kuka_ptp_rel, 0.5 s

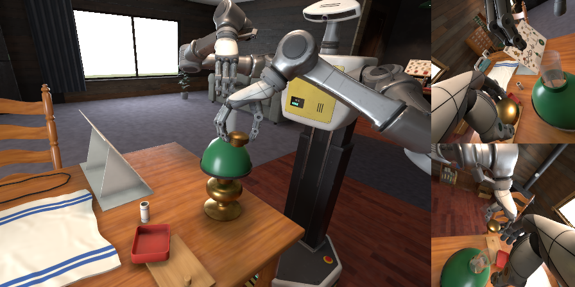R joints 81 50 -45 127 81 -84 45, 543 -25 1193, -1 -1 -100, 66 75 -1, 67, tips 12 12 134, 25 95 135, 6 95 135, -11 96 131. L joints 62 51 -40 123 69 -83 35, 611 106 1104, 0 0 -100, -75 66 0, 50, tips 13 -19 134, 25 -85 135, 6 -86 135, -11 -79 131. Torso joints 725. Base. Camera 1005 504 1317, -57 -72 -40, -79 61 5

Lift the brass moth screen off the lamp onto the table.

R: PTP_REL {A1 -1.54, A2 -1.91, A3 -2.46, A4 0.71, A5 -4.18, A6 0.81, A7 1.56}
R: GRIP(71.9)
R: SET_thumb({thumb_x -0.1, thumb_y 0.2, thumb_z 1.0})
R: SET_index({index_x 0.0, index_y -2.0, index_z 0.8})
L: PTP_REL {A1 -16.44, A2 5.35, A3 -1.76, A4 10.10, A5 -13.22, A6 5.02, A7 4.71}
L: GRIP(35.5)
